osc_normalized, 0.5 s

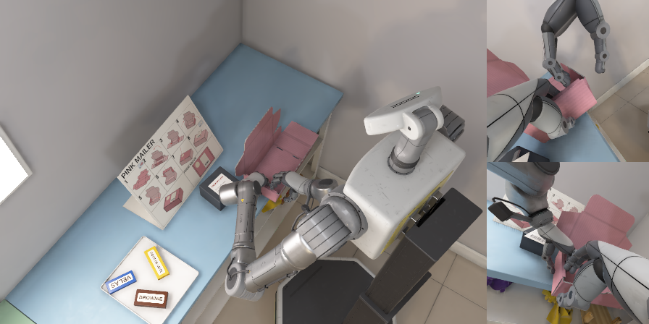R 398 21 863, 27 20 -94, 96 -2 27, 50, tips 13 18 134, 25 84 135, 7 83 135, -11 84 131. L 472 49 803, 2 -20 -98, -13 97 -21, 3, tips 18 -44 132, 24 -64 134, 7 -63 133, -11 -62 129. Base. Camera -158 733 2527, 38 -36 -85, -68 -74 1

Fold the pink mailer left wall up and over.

[0.004, -0.005, -0.085, -0.004, 0.006, 0.021, 0.05, 0.000, 0.000, 0.000, 0.000, 0.000, 0.000, 0.000, 0.000, 0.000, 0.000, 0.000, 0.000, -0.001, -0.001, 0.001, 0.000, 0.000, 0.000, 1.00, 0.005, -0.013, -0.010, 0.000, 0.017, -0.007, -0.002, 0.011, 0.002, 0.000, -0.009, 0.003, 0.000, 0.000, 0.000]
